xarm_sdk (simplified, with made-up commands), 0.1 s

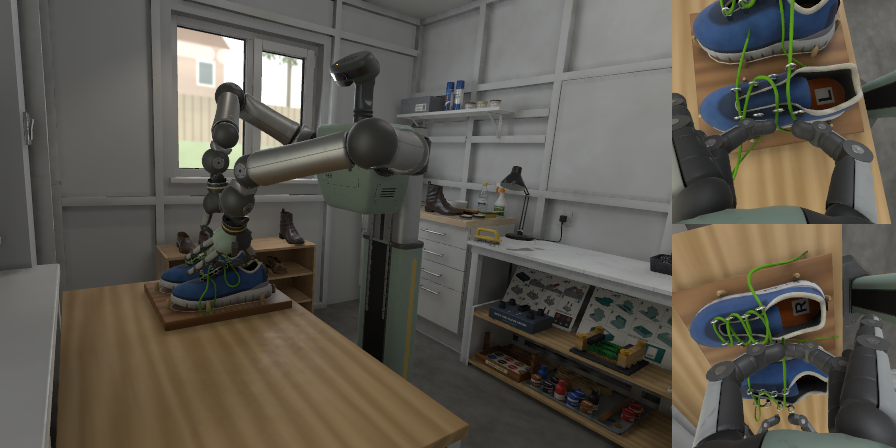R 462 -143 950, -11 -8 -99, -98 17 9, 0, tips 0 -8 131, 23 88 140, 0 6 133, -23 79 145. L 504 32 912, -13 -56 -82, -97 25 -2, 15, tips 0 17 129, 23 -102 129, 0 -16 130, -23 -98 133. Base. Camera 876 1026 1216, -58 -80 -17, -82 58 5
right.set_servo_cartesian([462.0, -142.7, 950.3, 174.5, -5.4, -99.6])
right.set_gripper_position(0)
right.move_thumb(0.0, -7.6, 130.7)
right.move_index(23.0, 88.5, 140.4)
right.move_middle(0.0, 5.5, 132.7)
right.move_ring(-23.0, 79.0, 144.6)
left.set_servo_cartesian([504.4, 32.2, 912.5, -178.8, -34.8, -104.9])
left.set_gripper_position(102)
left.move_thumb(0.0, 17.1, 129.1)
left.move_index(23.0, -102.2, 129.4)
left.move_middle(0.0, -15.7, 130.3)
left.move_ring(-23.0, -98.2, 133.0)
base.move(0.0, 0.0, 0.0)

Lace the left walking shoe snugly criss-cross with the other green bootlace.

right.set_servo_cartesian([444.9, -186.6, 968.7, 181.1, -9.2, -102.4])
right.move_thumb(0.0, 3.0, 123.2)
right.move_index(23.0, 89.0, 140.3)
right.move_middle(0.0, -12.2, 120.0)
right.move_ring(-23.0, 77.2, 144.7)
left.set_servo_cartesian([504.3, 32.6, 912.5, -178.8, -34.8, -104.9])
left.set_gripper_position(101)
left.move_thumb(0.0, 16.8, 129.2)
left.move_index(23.0, -102.5, 129.1)
left.move_middle(0.0, -15.8, 130.4)
left.move_ring(-23.0, -103.2, 128.4)
